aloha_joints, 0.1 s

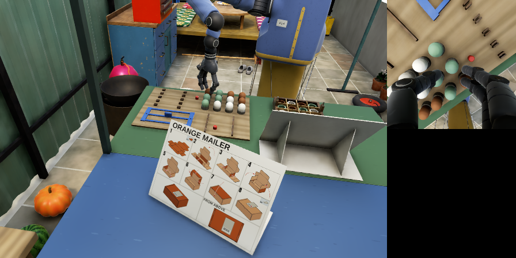R joints 115 47 -125 112 -69 10 -88, 710 -316 923, 0 0 -100, -51 -86 0, 43, tips 0 -34 176, 15 32 178, -15 32 178. Torso joints 667. Base. Camera 1977 146 1604, -75 -32 -59, -42 91 3
[2.013, 0.820, -2.181, 1.954, -1.203, 0.169, -1.532, 0.28, 0.000, -0.034, 0.176, 0.015, 0.032, 0.178, -0.015, 0.032, 0.178, 0.667, 0.000, 0.000, 0.000]

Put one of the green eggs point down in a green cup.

[2.015, 0.814, -2.197, 1.952, -1.188, 0.167, -1.531, 0.28, 0.000, -0.034, 0.176, 0.015, 0.032, 0.178, -0.015, 0.032, 0.178, 0.666, 0.000, 0.000, 0.000]
